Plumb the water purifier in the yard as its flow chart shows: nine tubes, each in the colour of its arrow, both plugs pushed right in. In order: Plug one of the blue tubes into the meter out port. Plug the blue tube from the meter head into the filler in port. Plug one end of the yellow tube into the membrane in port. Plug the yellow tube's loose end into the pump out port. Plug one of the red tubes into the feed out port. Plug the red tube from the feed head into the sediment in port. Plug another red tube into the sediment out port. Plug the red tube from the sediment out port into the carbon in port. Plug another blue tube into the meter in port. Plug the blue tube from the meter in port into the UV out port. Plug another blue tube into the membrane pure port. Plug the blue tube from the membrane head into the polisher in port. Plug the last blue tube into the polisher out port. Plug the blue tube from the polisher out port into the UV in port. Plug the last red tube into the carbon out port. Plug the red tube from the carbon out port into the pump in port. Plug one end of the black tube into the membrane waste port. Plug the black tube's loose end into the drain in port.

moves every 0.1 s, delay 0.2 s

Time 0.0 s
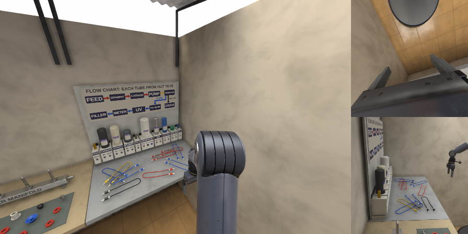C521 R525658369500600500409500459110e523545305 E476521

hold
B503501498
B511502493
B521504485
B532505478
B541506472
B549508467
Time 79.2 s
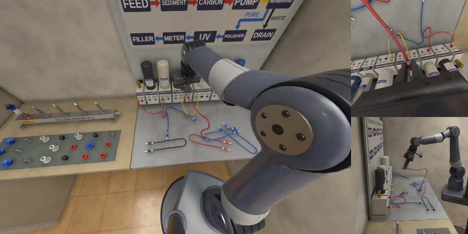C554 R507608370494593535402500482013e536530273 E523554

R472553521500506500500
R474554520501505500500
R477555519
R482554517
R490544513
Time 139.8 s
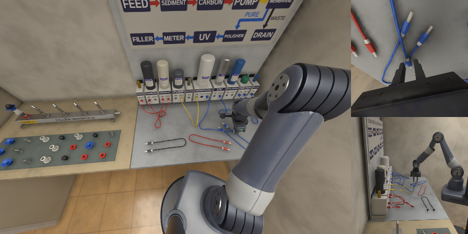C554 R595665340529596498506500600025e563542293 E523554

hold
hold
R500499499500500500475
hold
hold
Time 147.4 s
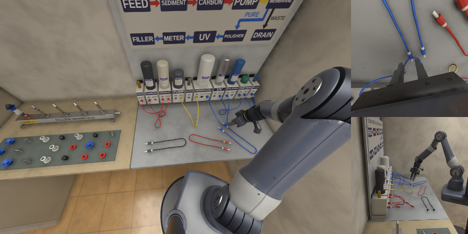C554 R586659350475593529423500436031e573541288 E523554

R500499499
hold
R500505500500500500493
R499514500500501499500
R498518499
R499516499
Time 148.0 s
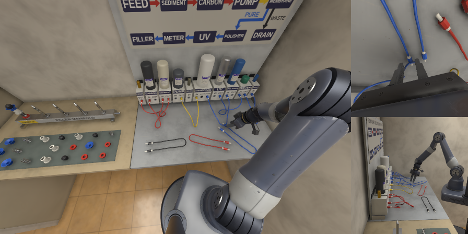C554 R586663350476593528423500436031e573543290 E523554

R499511501
R496506504500500500496
R495502504
hold
R499501501500500500478
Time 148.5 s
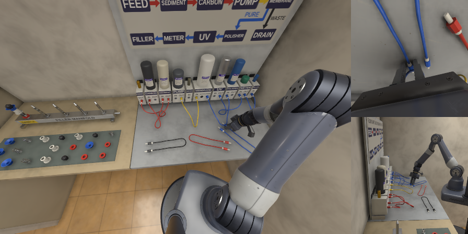C554 R584669351477593528423500436022e574545294 E523554

hold
hold
hold
hold
hold
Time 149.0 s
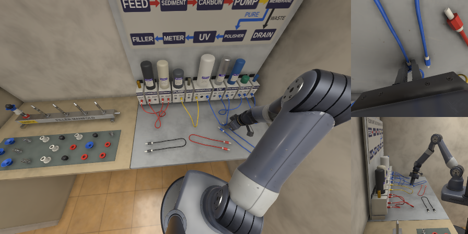C554 R584669352477593528423500436013e574545294 E523554

R506498492
R511494485
R513487483
R511481487
R506473493
R503465501500502500500
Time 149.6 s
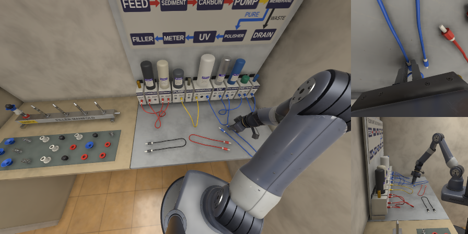C554 R589664346477593528423500436013e575542288 E523554

R506458518500508500500
R511455534500514500500
R515465548500517500500
R518476559500519500500
R519487563500519500500
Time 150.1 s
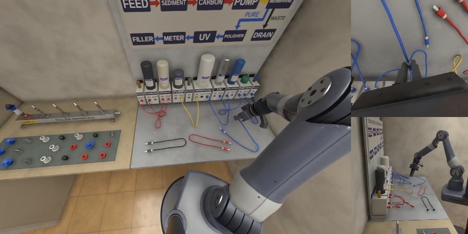C554 R594643359483593532413500451013e570538283 E523554

R518495562500519500500
R517509559501519500500
R514522552501518500500
R509528535501513500500
R503527515501507499500
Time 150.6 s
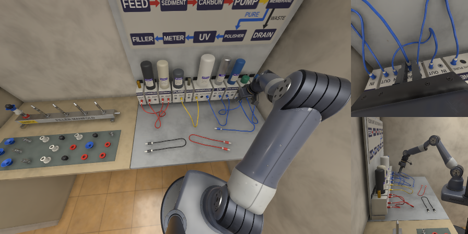C554 R603644391494594535401499485013e574553303 E523554

R500516503
R500505500500501500500
hold
hold
hold
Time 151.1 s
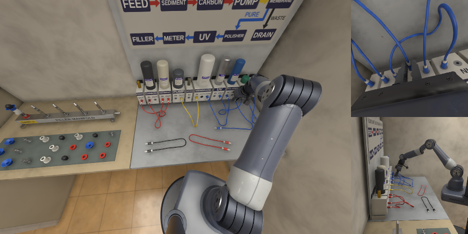C554 R604652396497593536400500492013e575558307 E523554

hold
hold
hold
hold
hold
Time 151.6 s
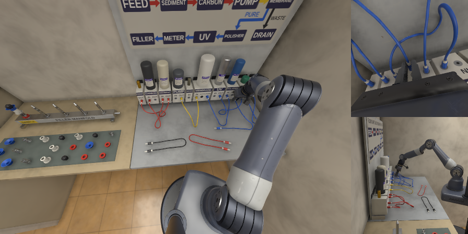C554 R604652396497593535400500491013e575558307 E523554

hold
R499499504
R499499508
R499500509
R499499508
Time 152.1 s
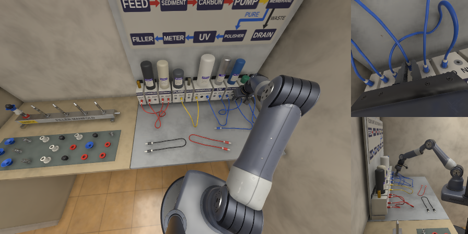C554 R604652398497593535400500491013e575559308 E523554

R499499509501500500500
R499499511
R499499512
R499499513
R499499514
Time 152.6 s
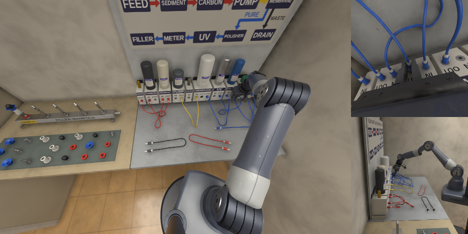C554 R603652402497594535400500491013e575563312 E523554

R499500516
R499500517
R499500516
R499500516505500500500
R499500514
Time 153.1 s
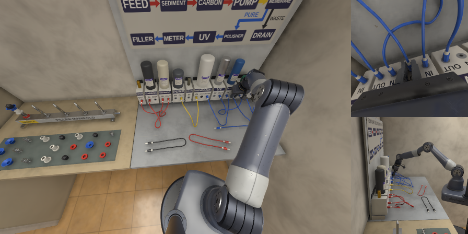C554 R603652405496595532400499491013e575565315 E523554

R500499507504500499500
R500499500
R500499498
R500499497
R500499497
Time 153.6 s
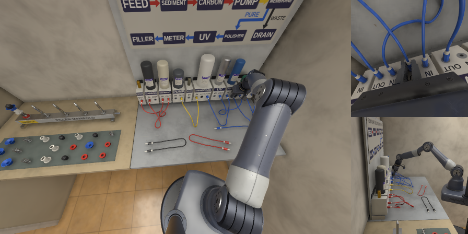C554 R603652404497594535400500491013e575563312 E523554

hold
hold
R500499497500500500515
hold
hold
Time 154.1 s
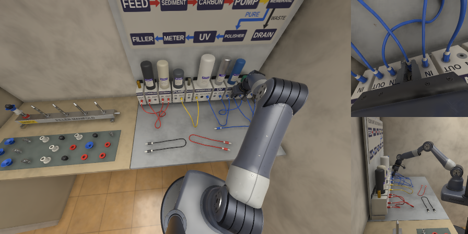C554 R603652403497593536400500491018e575563311 E523554

hold
R500492495500499500500
R499480488500497500500
R497471479500491500500
R492471469500481501500
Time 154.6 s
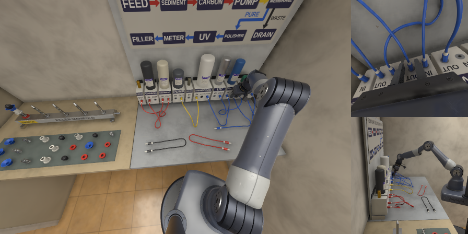C554 R603648401496593536401500489028e574560309 E523554

R488478463500473501503
R483488461500470500500
R479497460500469500500
R477503458500468501500
R475507455500467501503
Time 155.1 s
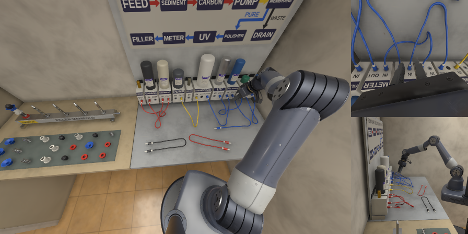C554 R595639382480593530417500444028e573547297 E523554

R473510454500466501500
R472513455500465500500
R474517457500465500500
R476522462500465501500
R479528468500465501500
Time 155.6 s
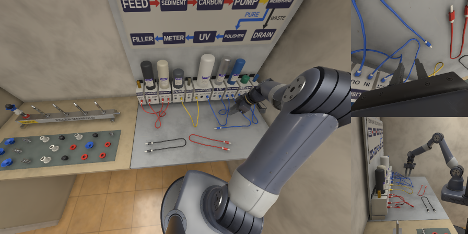C554 R581646358466593512467500406031e570542290 E523554

R483531477500471500500
R490528488500482500500
R495520495500492500500
R499509498500497500500
R500501499
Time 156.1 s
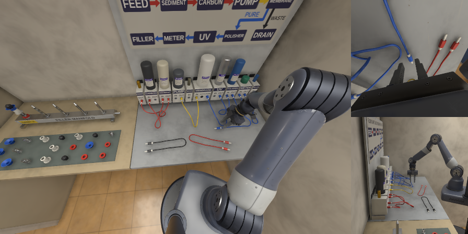C554 R574660348463593496510500401031e570546296 E523554

hold
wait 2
R497508498500500499493
R494515497
R494515497500500499500
R495511498
